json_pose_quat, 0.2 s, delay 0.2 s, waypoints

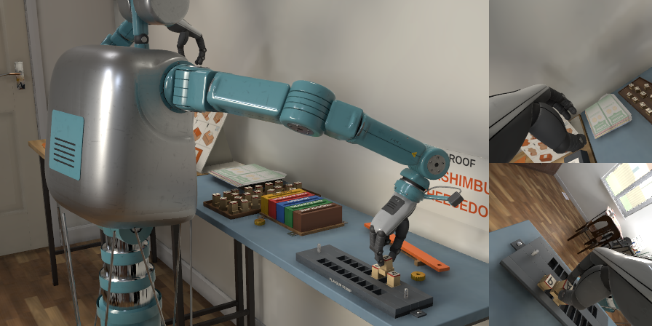R 269 -640 70, 10 16 -98, -98 17 -8, 5, tips 15 32 124, 16 59 125, 6 45 62. L 412 250 429, 0 0 -100, -100 0 0, 39, tips 15 -19 124, 24 -74 125, 6 -74 125. Base. Camera -729 -1403 589, 61 75 -24, 77 -64 -3
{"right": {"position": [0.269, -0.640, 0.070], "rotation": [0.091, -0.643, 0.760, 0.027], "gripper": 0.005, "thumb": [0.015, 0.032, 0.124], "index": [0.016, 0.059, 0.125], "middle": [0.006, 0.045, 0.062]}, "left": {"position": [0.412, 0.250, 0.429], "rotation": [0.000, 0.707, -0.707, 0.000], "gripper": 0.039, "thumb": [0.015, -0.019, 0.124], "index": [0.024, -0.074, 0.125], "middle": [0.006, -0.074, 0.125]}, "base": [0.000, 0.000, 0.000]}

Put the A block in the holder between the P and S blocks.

{"right": {"position": [0.269, -0.640, 0.057], "rotation": [0.094, -0.646, 0.757, 0.026], "gripper": 0.000, "thumb": [0.017, 0.051, 0.118], "index": [0.019, 0.041, 0.119]}, "left": {"rotation": [0.000, 0.707, -0.707, 0.001], "index": [0.024, -0.074, 0.126], "middle": [0.006, -0.075, 0.125]}}
